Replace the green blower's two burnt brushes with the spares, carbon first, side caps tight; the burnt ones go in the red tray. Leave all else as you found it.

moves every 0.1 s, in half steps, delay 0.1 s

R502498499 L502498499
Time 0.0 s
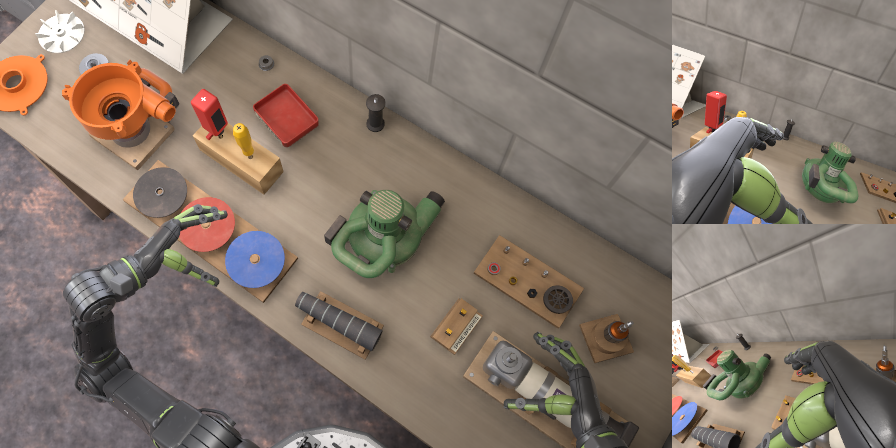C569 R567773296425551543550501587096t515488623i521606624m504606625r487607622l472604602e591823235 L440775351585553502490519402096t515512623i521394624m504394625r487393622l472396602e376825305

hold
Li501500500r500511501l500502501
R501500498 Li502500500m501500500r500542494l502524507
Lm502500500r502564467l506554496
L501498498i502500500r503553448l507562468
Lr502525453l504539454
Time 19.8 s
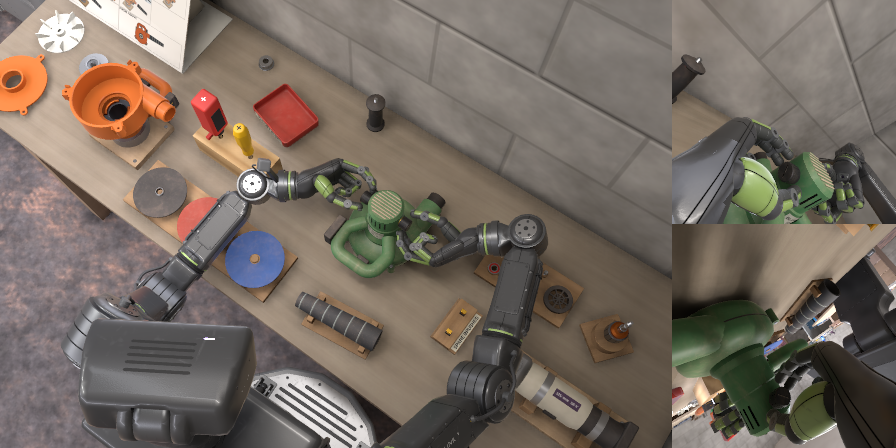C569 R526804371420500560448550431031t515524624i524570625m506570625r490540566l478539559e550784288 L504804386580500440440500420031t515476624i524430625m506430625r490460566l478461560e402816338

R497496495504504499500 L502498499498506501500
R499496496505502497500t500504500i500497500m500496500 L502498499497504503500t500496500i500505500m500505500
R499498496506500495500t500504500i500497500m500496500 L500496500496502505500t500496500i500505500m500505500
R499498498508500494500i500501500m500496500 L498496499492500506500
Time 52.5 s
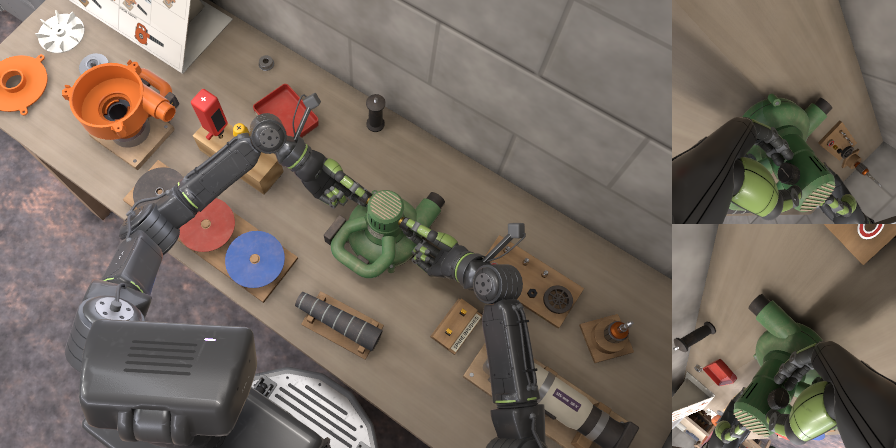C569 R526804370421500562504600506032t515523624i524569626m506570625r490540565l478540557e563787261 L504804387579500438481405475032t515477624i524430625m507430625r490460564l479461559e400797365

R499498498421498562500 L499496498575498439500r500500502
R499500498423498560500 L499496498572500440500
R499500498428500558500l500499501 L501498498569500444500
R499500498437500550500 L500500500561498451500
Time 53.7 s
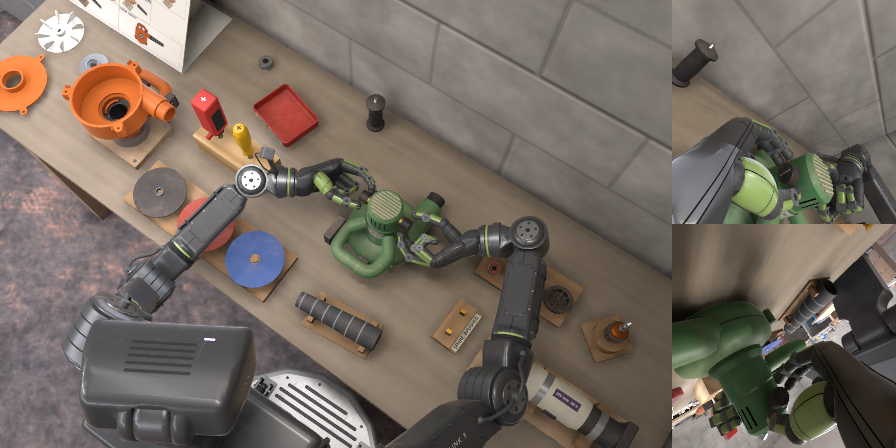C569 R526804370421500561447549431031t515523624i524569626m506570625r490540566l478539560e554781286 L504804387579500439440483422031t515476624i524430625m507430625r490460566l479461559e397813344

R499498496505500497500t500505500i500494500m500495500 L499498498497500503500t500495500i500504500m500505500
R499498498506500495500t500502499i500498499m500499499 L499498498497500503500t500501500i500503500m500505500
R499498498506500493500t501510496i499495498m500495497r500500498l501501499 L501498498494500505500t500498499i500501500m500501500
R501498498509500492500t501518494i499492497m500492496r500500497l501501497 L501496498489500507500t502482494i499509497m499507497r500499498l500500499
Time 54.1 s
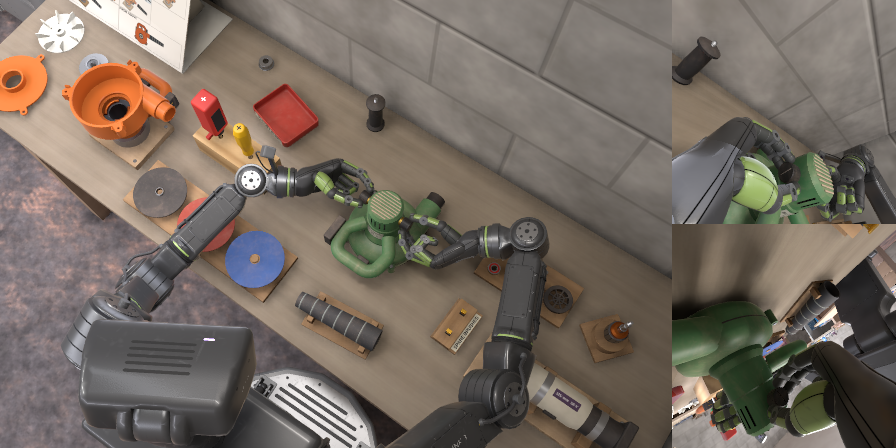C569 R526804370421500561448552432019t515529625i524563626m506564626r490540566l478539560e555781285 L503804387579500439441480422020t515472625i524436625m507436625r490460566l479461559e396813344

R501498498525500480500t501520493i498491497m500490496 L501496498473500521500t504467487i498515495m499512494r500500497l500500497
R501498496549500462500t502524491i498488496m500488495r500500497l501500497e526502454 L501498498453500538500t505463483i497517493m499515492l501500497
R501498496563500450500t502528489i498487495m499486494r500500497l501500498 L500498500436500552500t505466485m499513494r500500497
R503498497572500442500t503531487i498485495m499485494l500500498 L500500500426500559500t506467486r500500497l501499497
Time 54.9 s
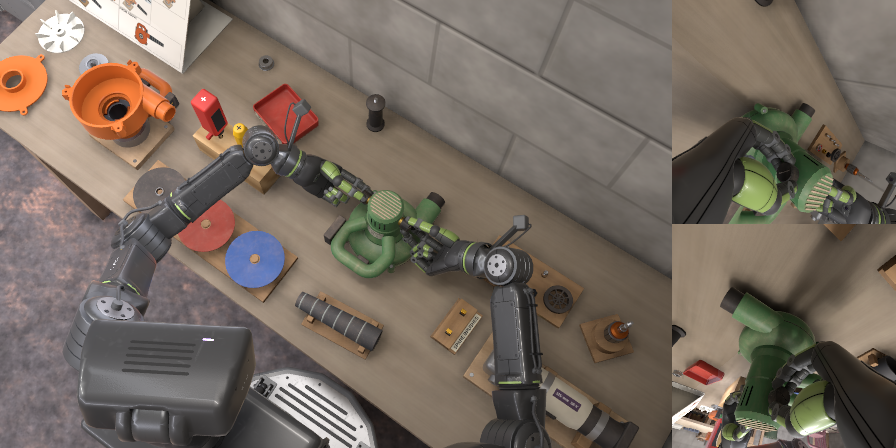C569 R526803370421500561497600496014t516532624i524560625m505562625r490540560l479540554e562785264 L504804387579499439477407472015t513469624i524439625m505439624r490460560l479460554e399797364

R501498496583500433500t501521492i498491497m501490496l500501498e494528431 L499500498417502569500t506478493i498509497m500507497r500499498
R503498497582500437500t500519493i499492497m501491496r500501498l500501498 L496500499417502567500t505480494m500506498l500499499
R502498494576500441500t500517494i499493497 L494500498423500562500t505482495i498508497m500505498r499499499l500499499
R502498494547500462500m500492496r499501499l500501499 L497498497453500538500t504483495r499499499
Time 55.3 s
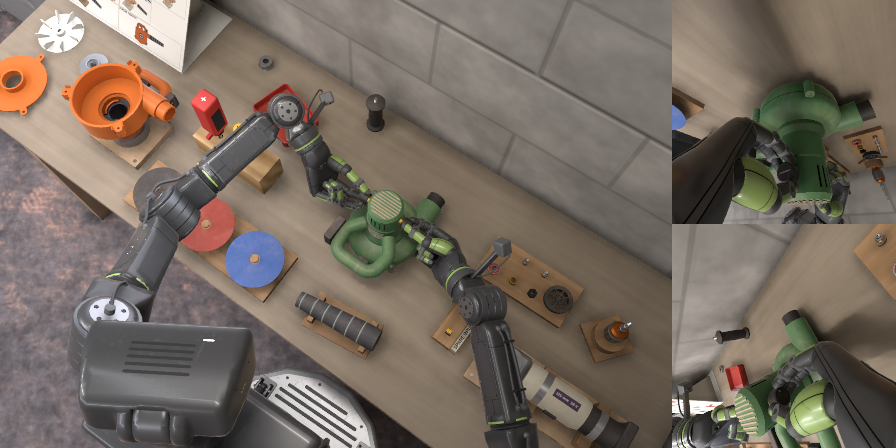C569 R526803369420500560540575553015t515532624i524561625m506562625r490541557l478541552e561791250 L504804387579500439525409532015t514469624i524439625m506438624r491459558l479460552e416786372

R499498498517500486500i498493498r499502499 L499498498483502514500t504484495i499508497m500504498l500499499
Rm500490496 L497496497i499509497r500499499
R496498499t501516495 Lt502483495i498510497m500506498r500499499
Rt502517494i498491497 Lt502481494i498512496m500507497
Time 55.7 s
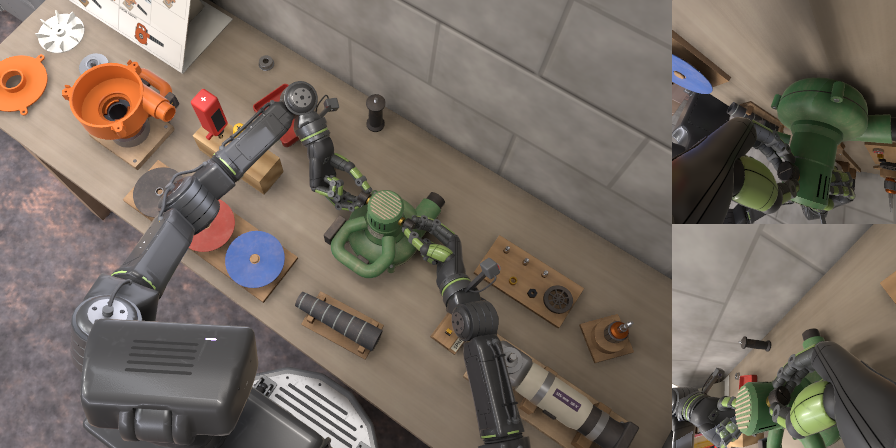C569 R527803369421501561551554566015t514532624i524562625m506564625r490543556l478542551e559794247 L503804387579501439540423551016t515468624i524438625m505438625r490459557l478459551e423782373

Lt503480493m500508497r500498499
Ri499492497
R504498495 L495498503
R512498489 L484498510t503481494
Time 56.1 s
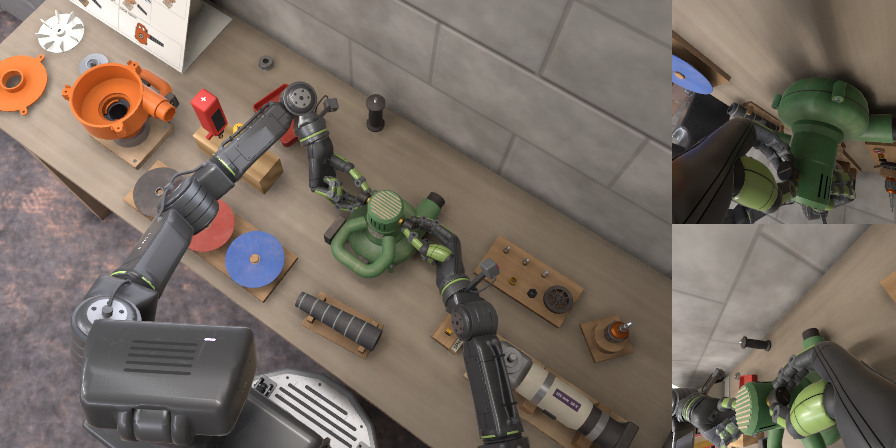C569 R527803369421500561551555566015t514532624i524562625m506563625r490543556l478542551e559794247 L503804387579501439540423550015t514468624i524438625m506438625r490457556l478458551e423782373

R518498482495500490500 L478498518511504505500
R519498479483498474500 L475498526531510516500e496462520
R516502475474498463500 L478502533547516523500e498444527
R514510475468498455500 L479510542555518527500t503482494m500507497
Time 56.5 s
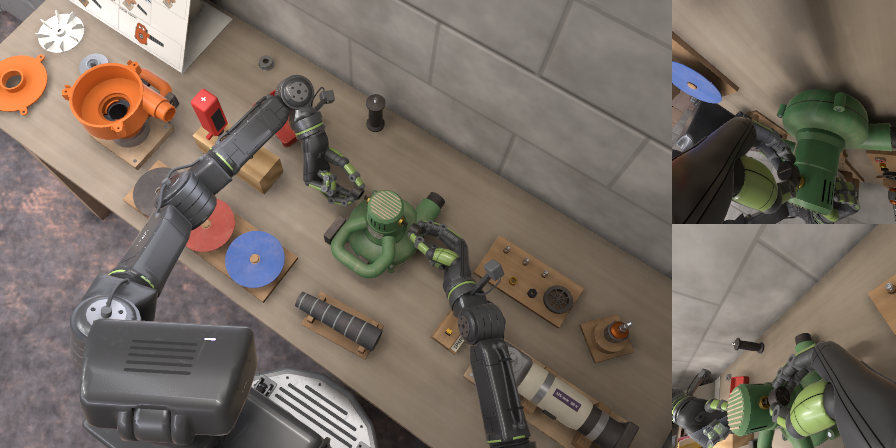C569 R530804366421511560555554564015t514532624i524561625m506563625r490543556l478542551e562791245 L499805391577511437545421541015t514468624i524438625m506438625r490457556l478459551e422779375

R510520474464498452500t502518494 L484520547556520527500
R506526473465498450500t503521493i498490497m499488495 L488526553556522527500
R503532470465496450500t503523491i498489496m499486494e512478531 L491530558556524527500
R501536469465496450500t504526490i497488496m499485494e508482536 L490532560556524527500
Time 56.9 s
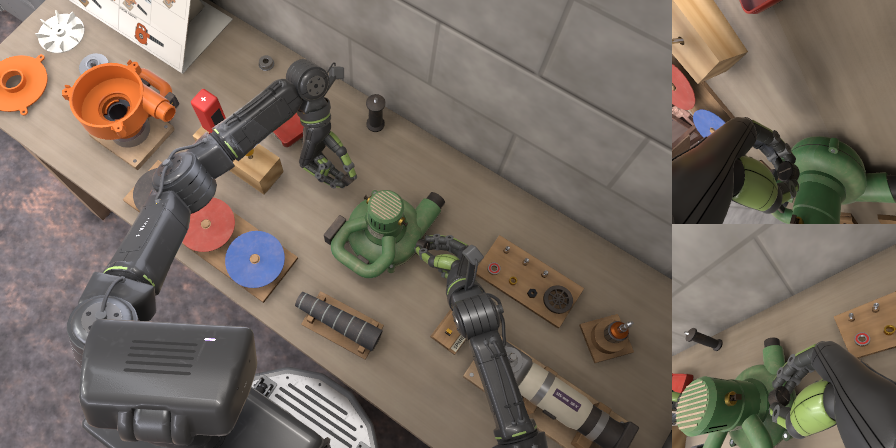C569 R533810360431551551572545552015t515532624i524561625m506563625r490543556l478542551e566785247 L495811401561551439565424500015t514468624i524438625m506438625r490457556l478459551e426768379

R501538469464498452500t503525490e502490542 L490534560556526527500
R497538470464496452500e496496549 L492534556555528527500
R495538474464496452500t502524491m501487494e492500556 L493534552554528529500
R495538475465496450500t502523491e485502562 L492536546554528529500
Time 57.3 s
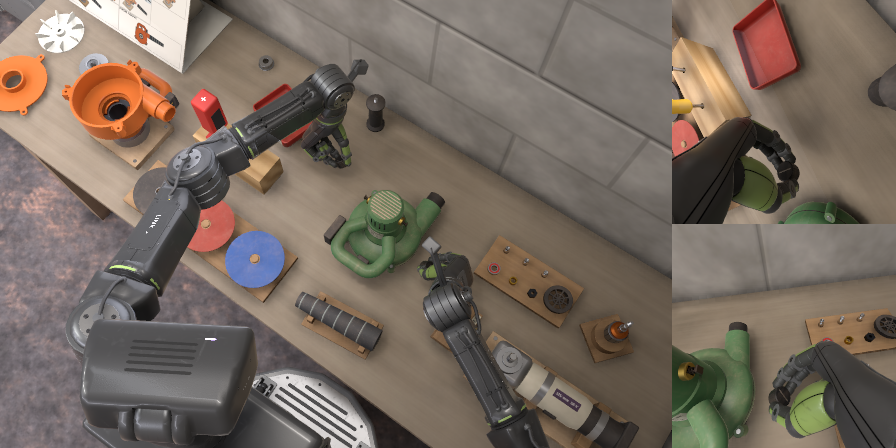C569 R535819353455583533585528544014t516533624i524561625m505563625r490543556l478542551e566782256 L492820415536583457574447460015t514468624i524438625m506438625r490457556l478459551e433763378

R496536480465496450500t501519493i498490497m501489495e479504569 L496538534553528531500
R494534486464496452500t501520493e473504575 L497538522553528533500
R494534492470498462500e473506563 L499538510543522525500
R497534497482498476500t501517495i499491497m499490496e478510537 L499538502526514516500
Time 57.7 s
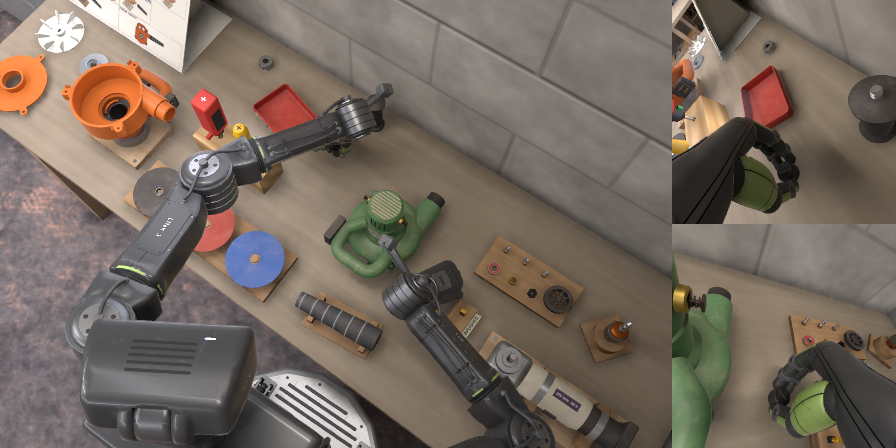C569 R535828348489599508590506543015t515532624i523562625m507563625r490543556l478542551e562783270 L490828425508599488570486430015t514468624i524438625m506438625r490457556l478459551e438764376

R499528498493498489500t501512496i499494498m499492497e490508514 L499530498512506508500
hold
Ri499495498
Rt501514496i499494498
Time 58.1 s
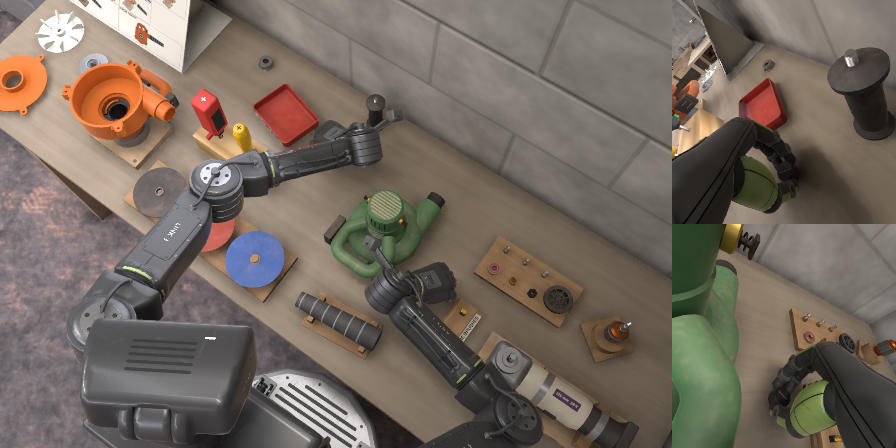C569 R536834347501600500590500543016t515532624i524561625m506563625r490543556l478542551e559784274 L490835426499600500566501425015t514468624i524438625m506438625r490457556l478459551e440768374

Rt501516495i499493498m500491496 L499498498
R498498499t501517495i498492498m500490496
hold
R498500499 L499500498
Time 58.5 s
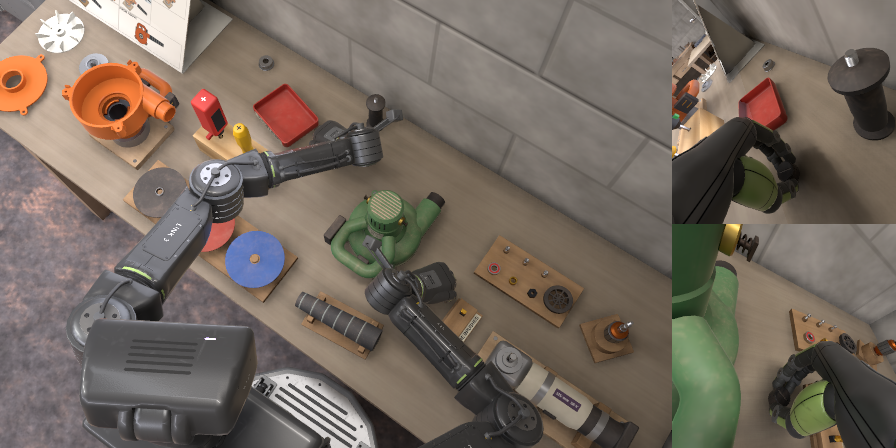C569 R536834348500600500590500543015t515532624i524561625m506563625r490543556l478542551e559784274 L490835426500600500566500425015t514468624i524438625m506438625r490457556l478459551e440768374

R499502498
R499502498t501515495i499493497m500491496 L497500497
R499502498 L497500497
R498502499t501514496 Lt504483494i497513495
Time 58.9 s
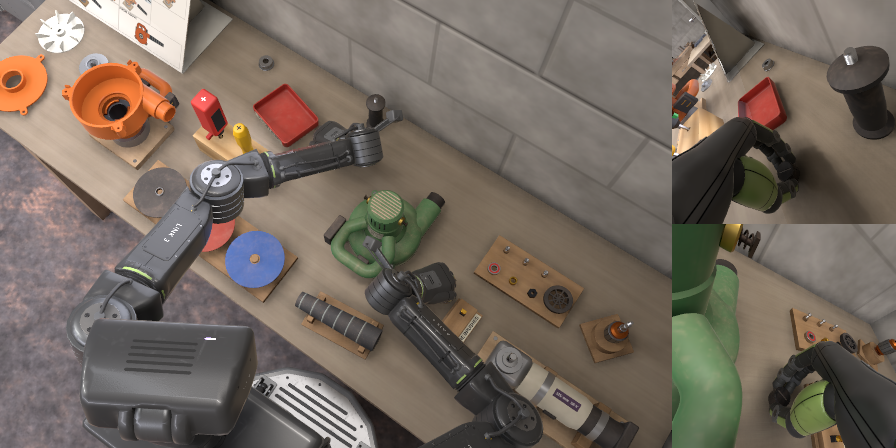C569 R536835348500600500590500543016t515532624i523561625m506563625r490543556l478542551e559785274 L490835426500600500566500425015t514468624i524438625m506438625r490457556l478459551e440768374

R498502499t501515495 L498500499
R499502498t501516495
R499502498 Lt503480493
Rt501517494 L499498498t503478492i498514495m500507497
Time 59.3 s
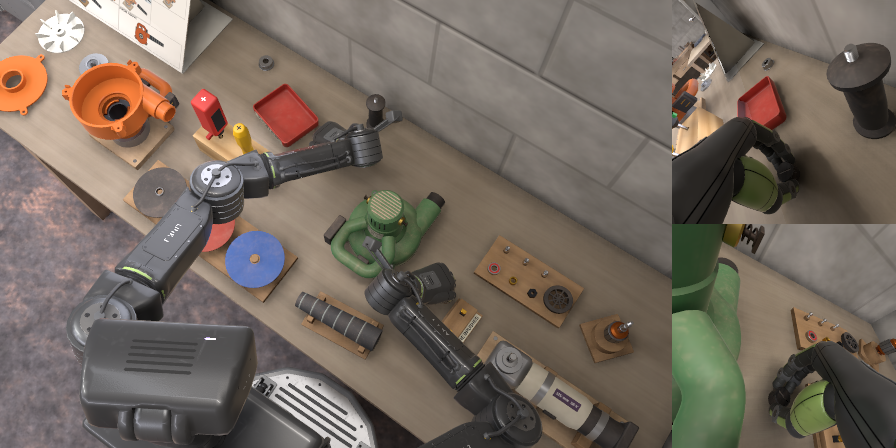C569 R536836348500600500590500543015t515532624i524561625m506563625r490543556l478542551e559785274 L490836426500600500566500425016t515469624i523438625m506438624r490457556l478459551e440768374

Lt503477492m500508497
Lt504477492
hold
Rt502522492i498490497m500488495
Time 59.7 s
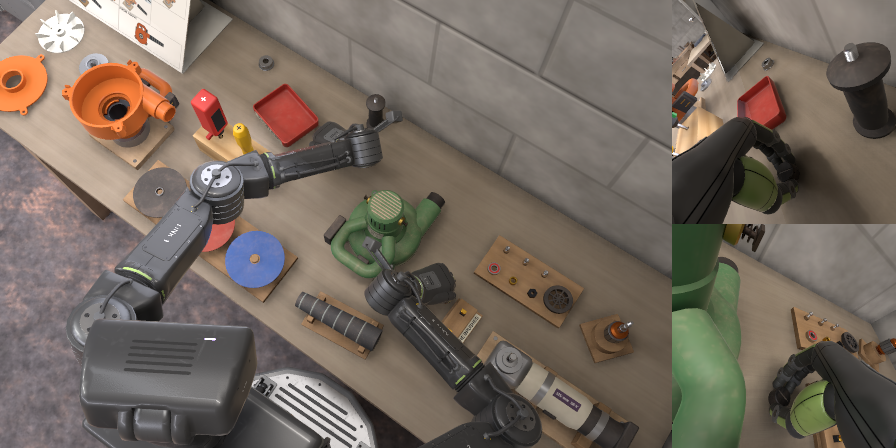C569 R536836348500600500590500543015t515532624i524561625m506563625r490543556l478542551e559785274 L490836426500600500566500425015t514468624i524439625m506438624r490457556l478459551e440769374

Rt502525490i498488496m500487494 L499498498
Rt503527490m500486494 L499500498t504479493m500508497
L499502498
Rt502526490
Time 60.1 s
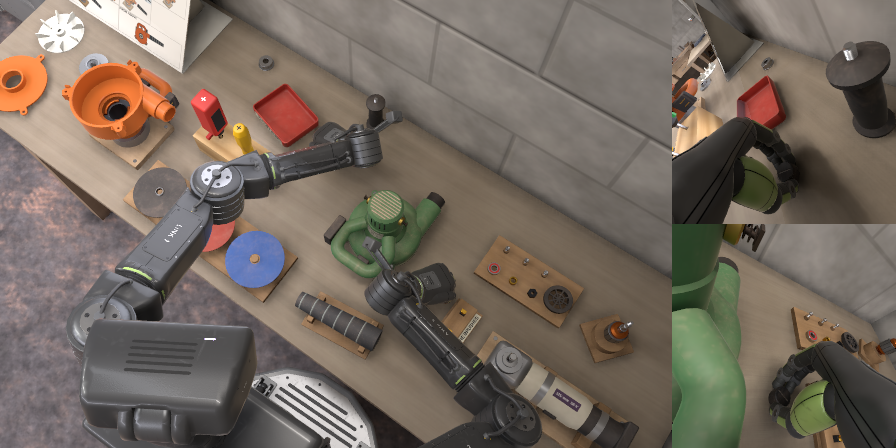C569 R536836348500600500590500543014t515532624i524561625m506563625r490543556l478542551e559785274 L490836426500600500566500425015t514469624i524439625m506438625r490457556l478459551e440769374

Rt502524490i497489496m500487494
Rt502522492i498490497 L499498498
Rt502521492i498491497m500488495
Lt504480493i497513495m500507497
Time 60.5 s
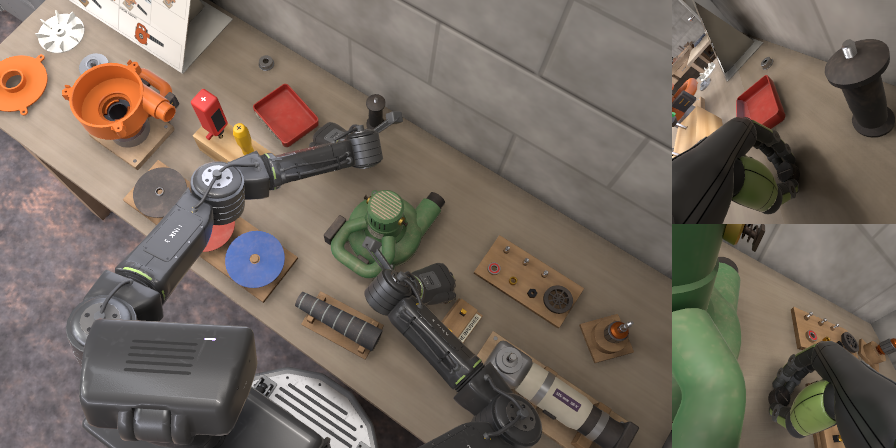C569 R536836348500600500590500543015t515532624i524561625m506563625r490543556l478542551e559785274 L490837426500600500566500425015t514469624i524439625m506438625r490457556l478459551e440769373

Rt502520493m499489495
Rt502519493i498492497 L498498499
hold
Rm500490496 L499498498t504479493i498514495
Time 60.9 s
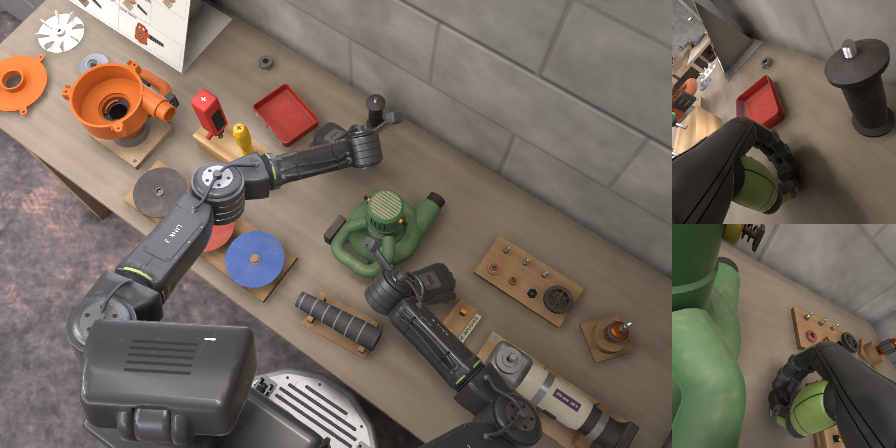C569 R536836348500600500590500543015t515532624i524561625m505563625r490543556l478542551e559785274 L490837426500600500566500425016t514469624i523438625m506438625r490457556l478459551e440769373

Rt501517494i498493498 L499500498
Rt502521492i498491497m500489495
Rt502523492i498490497m500488495
Rt502523491 L499500498
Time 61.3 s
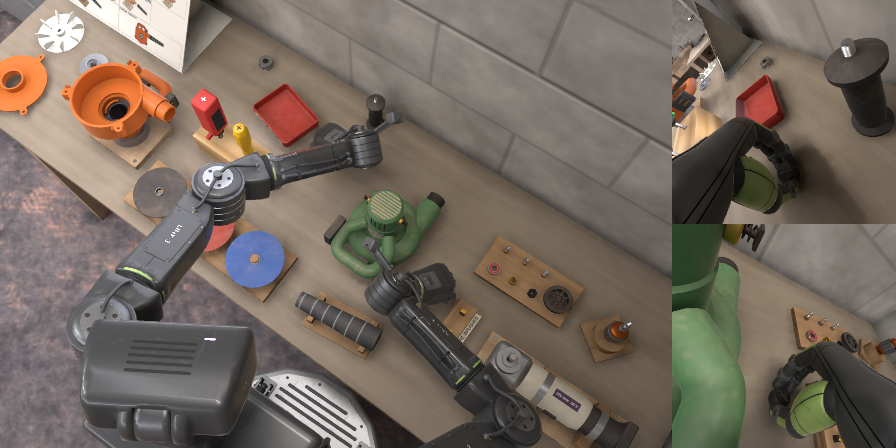C569 R536836348500600500590500543015t515532624i524561625m506563625r490543556l478542551e559785274 L490837426500600500566500425016t515469624i523438625m506438625r490457556l478459551e440769373

Rt502521493i498491497m500489495
Rt502523491i498490496m500488494 L499502498
Rt502522492m500488495
Rt501519493i498492497m500490496
Rt501515495i498494498m500492497
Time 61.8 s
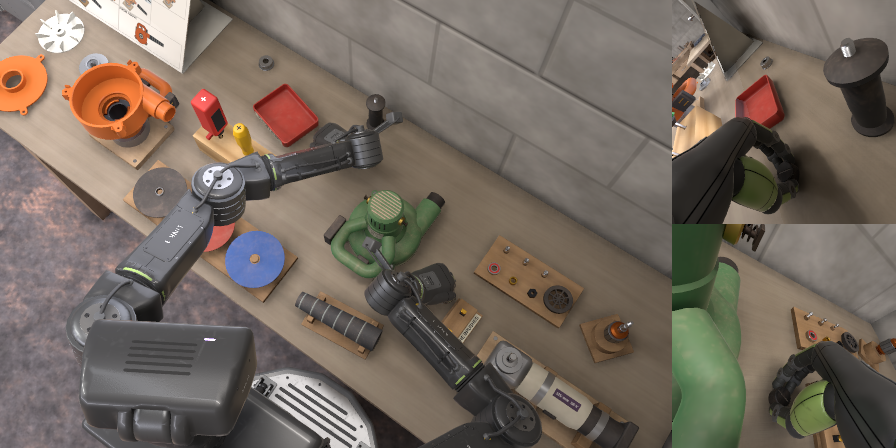C569 R536836348500600500590500543015t515532624i524561624m506562625r490543556l478542551e559785274 L490837426500600500566500425015t514468624i523438625m506438625r490457556l478459551e440769373

Rt501516495m500491497
Rt501519494i498492498m500490496 L498498499
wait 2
L499498498
Rt501516495i499493498m500491497 Lt504482494i498512496m500506497
Rt500507498i500497499m500496499 Lt501493498i499505498m500503499
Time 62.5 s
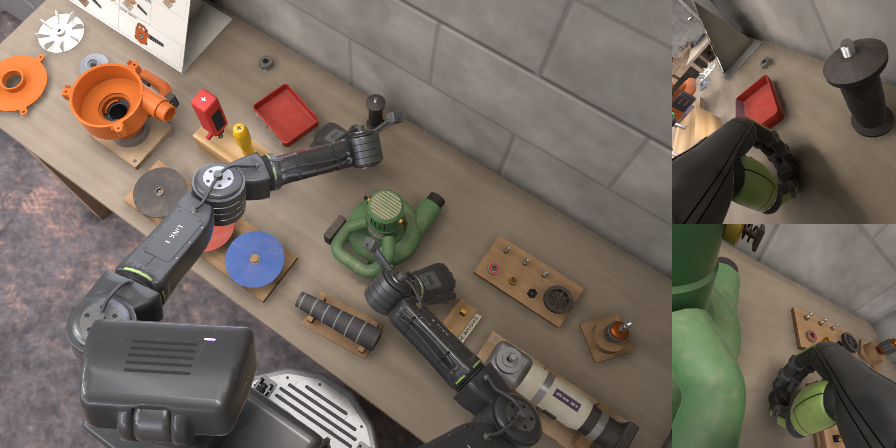C569 R536836348500600500590500543015t515532624i523561625m506563625r490543556l478542551e559785274 L490837426500600500566500425016t514469624i523438625m506438625r490457556l478459551e441769373

Rt500499500i500501500m500501500 Lt500501500i500499500m500499500
Rt500497500i500503500m500503500 Lt500503500i500497500m500497500
Rt500496500i499505500m500505500 Lt500504500i500496500m500495500
Rt500494500i500507500m500507500r500498504l500499503 Lt500507500i500494500m500493500r500502503l500500502
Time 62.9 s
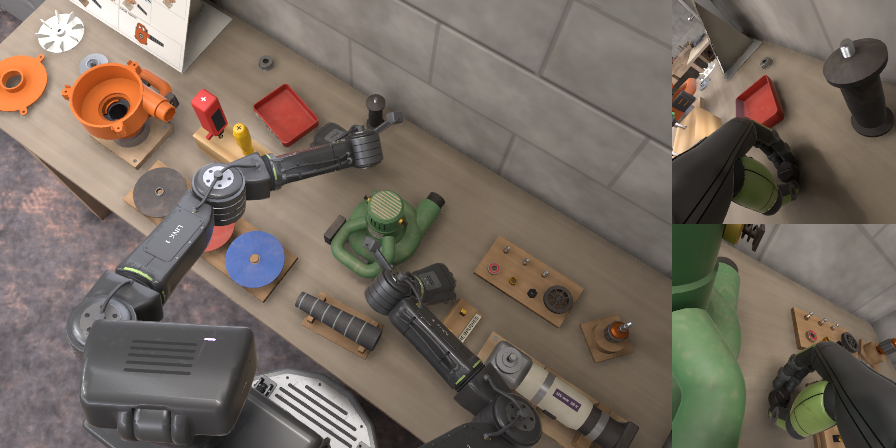C569 R536836348500600500590500543020t515529624i524563625m505565625r490543556l478542551e559785274 L490837426500600500566500425020t514471624i524436625m506436625r490457556l478459551e441769373

Rm501504500r500499504 Lt501507500i500494500r500501503l500501503
Rr500498507l501498506 Lt501507500i500497500m500498500r500502506l501502506
Rl501499503 Lt501505500i500499500r500501503
R498486499r500500504 L497486497r500503504l500500503
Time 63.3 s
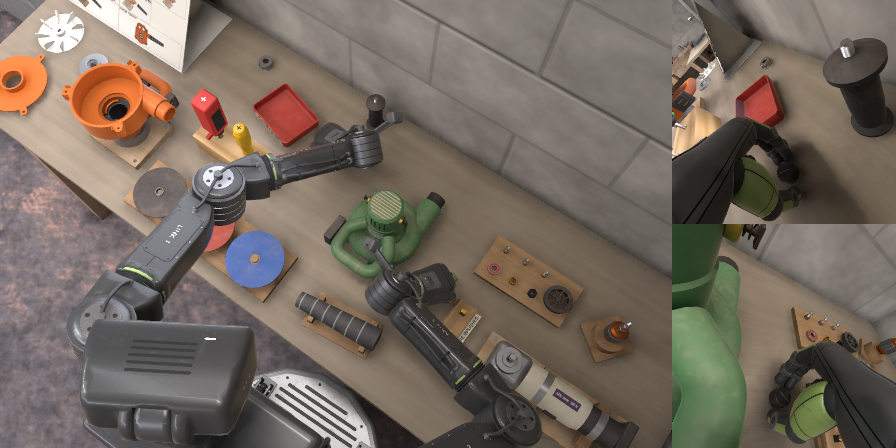C569 R536836348500600500590500543031t514524624i524570625m506570625r490541561l478540555e559785274 L490837426500600500566500425033t515478624i523430625m506430625r490459560l479460555e440769373

R498468499r500500502l500500502 L497472497r500502503l500500502
R500442500r500500502 L498446499t500498500r500501503l500500502
R501424498 L498424499t500497500l501501502
R499440498r500500502l500500501 L499440498r500499502l500500501
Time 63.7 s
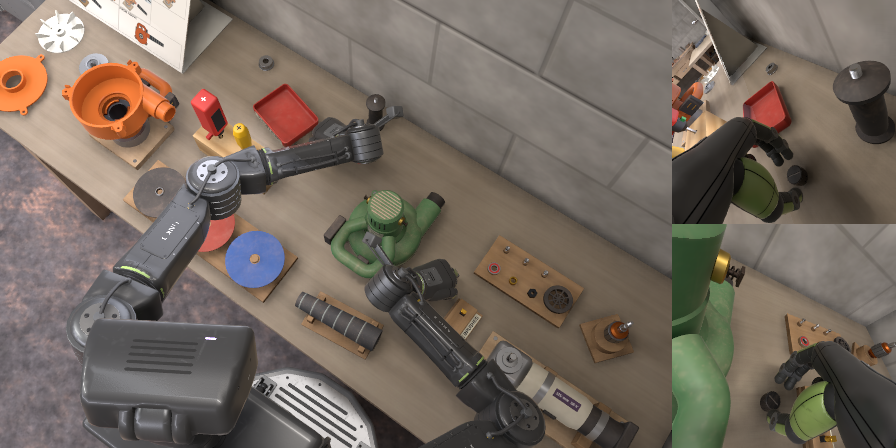C569 R536827348500600500590500543031t514524624i524570625m506570625r490541565l478540558e560783275 L490829426500600500566500425033t515479624i523430625m506430625r490461564l479460558e439767375

L499474498l500500501
R498496499l501500501
hold
Rl501499501 L499498498m500500501
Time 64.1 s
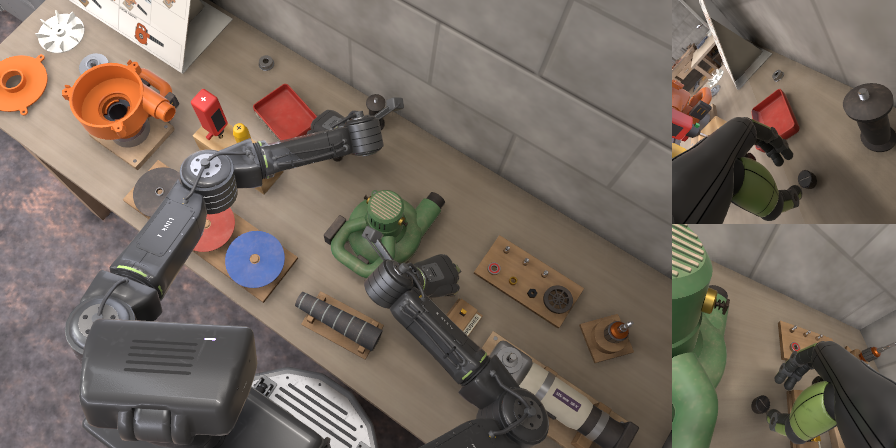C569 R536822348500600500590500543031t514524624i524570625m506570625r490541566l478540559e561781276 L490824426500600500566500425031t515477624i523430625m506430625r490460566l478461560e437763376

Lt500502501i500496501m500502499
Lt499512502i498486502m499514490
Lt500524501i496474501m499524472
Lt500530499i494471499m500523461
